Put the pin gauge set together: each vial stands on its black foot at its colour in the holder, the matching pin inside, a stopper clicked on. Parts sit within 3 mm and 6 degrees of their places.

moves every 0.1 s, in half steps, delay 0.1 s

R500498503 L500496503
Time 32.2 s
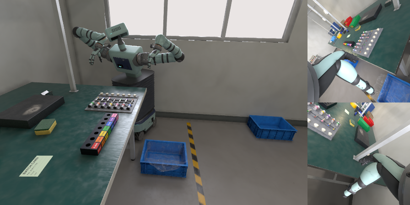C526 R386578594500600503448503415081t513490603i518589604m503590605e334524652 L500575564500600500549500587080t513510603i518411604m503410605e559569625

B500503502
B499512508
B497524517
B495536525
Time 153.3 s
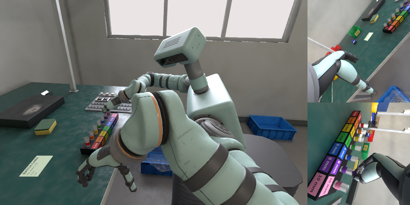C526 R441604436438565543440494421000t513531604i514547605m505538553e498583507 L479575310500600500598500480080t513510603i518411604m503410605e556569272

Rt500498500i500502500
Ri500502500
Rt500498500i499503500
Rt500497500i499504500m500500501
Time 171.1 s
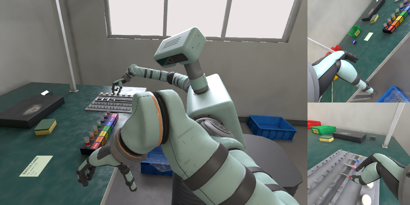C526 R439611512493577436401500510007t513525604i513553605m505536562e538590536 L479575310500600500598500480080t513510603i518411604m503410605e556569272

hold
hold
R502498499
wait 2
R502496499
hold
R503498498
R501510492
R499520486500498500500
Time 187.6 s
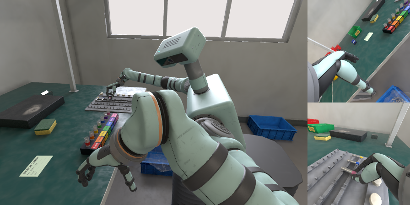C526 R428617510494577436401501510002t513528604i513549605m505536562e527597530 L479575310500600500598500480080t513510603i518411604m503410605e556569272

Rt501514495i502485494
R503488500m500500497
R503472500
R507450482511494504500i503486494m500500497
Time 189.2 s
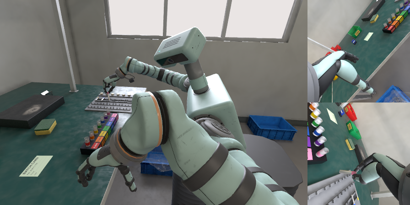C526 R437591469468593517414479454000t512530603i516547605m505537553e515581526 L479575310500600500598500480080t513510603i518411604m503410605e556569272

R523490423548476521500t505513495
R522498429544478519500
R521506434540480517500
R516514451530486513500
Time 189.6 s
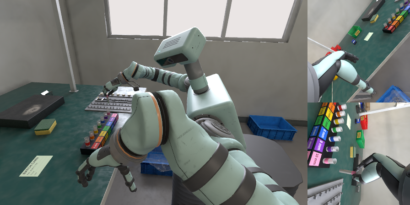C526 R441589452449576541427487433000t513530603i516547605m505537553e505578516 L479575310500600500598500480080t513510603i518411604m503410605e556569272

R509518476515492506500
R505514494
R504504502500500500500
hold
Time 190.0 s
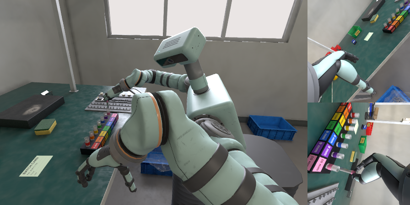C526 R442592446441566548432493427000t514530604i516547605m505537553e500580512 L479575310500600500598500480080t513510603i518411604m503410605e556569272

R501496502500500500500
hold
hold
R504498502
R504498502501500502500
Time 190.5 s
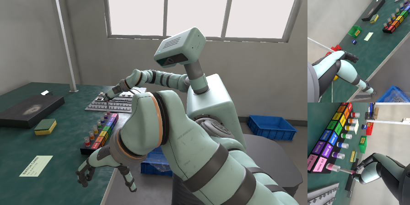C526 R442592446442566548432493427000t515530604i516547605m505537553e500580512 L479575310500600500598500480080t513510603i518411604m503410605e556569272

R502500503501500504500
R501508504502502506500
R501524504502502506500
R501536502
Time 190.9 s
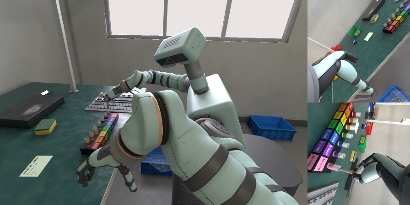C526 R442593446440564549432492427000t515530604i516547605m505537553e501582512 L479575310500600500598500480080t513510603i518411604m503410605e556569272

R503540500
R503536500
R503522500
R503510500
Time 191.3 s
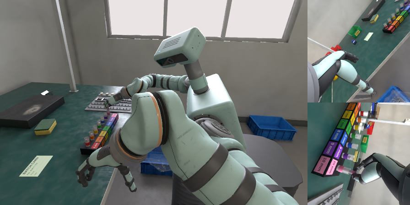C526 R442602446439562549432492427000t515530604i516547605m505537553e502588512 L479575310500600500598500480080t513510603i518411604m503410605e556569272

hold
hold
hold
Rt502507498i500493497
Rt500501500i500499500
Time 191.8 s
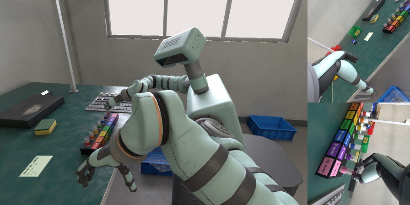C526 R442604446439562549432492427000t515530604i516547605m505537553e502589512 L479575310500600500598500480080t513510603i518411604m503410605e556569272

Rt500499500i500501500
Rt500498500i500501500
Rt500498500i500502500
Rt500497500i500502500
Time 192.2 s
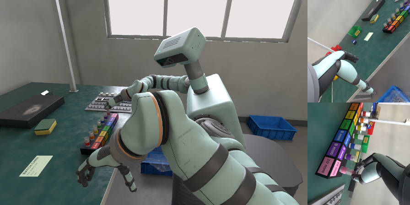C526 R442604446439562549432492427003t515528604i516549605m505537553e502589512 L479575310500600500598500480080t513510603i518411604m503410605e556569272

Ri500503500
Rt499498500i499504500m500499504
Rt499498500i498504500m500500505
Ri498503500m500500505
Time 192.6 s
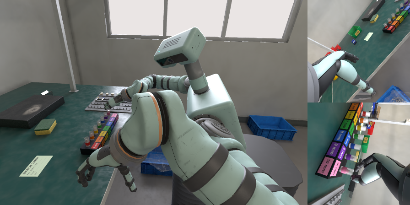C526 R442604446439562549432492427007t514525604i515552605m505537554e502589512 L479575310500600500598500480080t513510603i518411604m503410605e556569272

Ri498502500m500500505
Rt499499501m500500502
Rm500500502
Rm500500502
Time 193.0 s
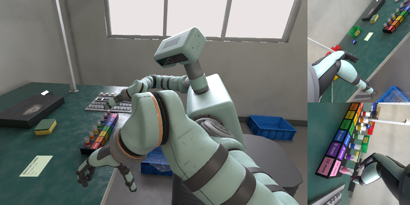C526 R442604446439562549432492427010t513524604i513555605m505537560e502589512 L479575310500600500598500480080t513510603i518411604m503410605e556569272

R501488504499500498500
R499474508493502498500
R492468519480508493500m500500501
R480476537464516485500
